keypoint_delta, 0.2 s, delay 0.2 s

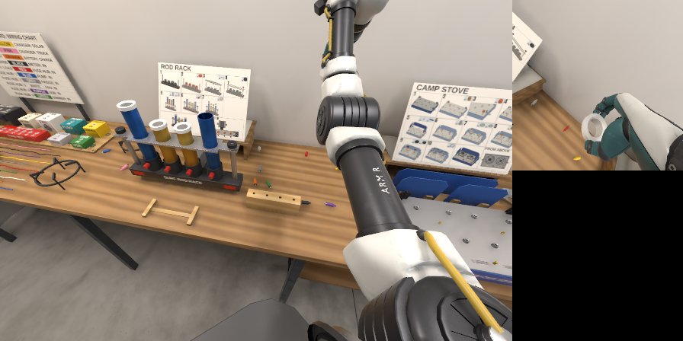R 243 208 686, 0 100 0, 4 0 100, 48, tips 15 15 124, 25 78 125, 6 78 125, -10 42 56, -22 41 51. Base. Head -28 42. Camera 648, 1 70 72, 100 -2 0

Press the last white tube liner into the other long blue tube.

R503501500500500514499500485t503538489i497480496m500480494r500500500l501499501 B455592615
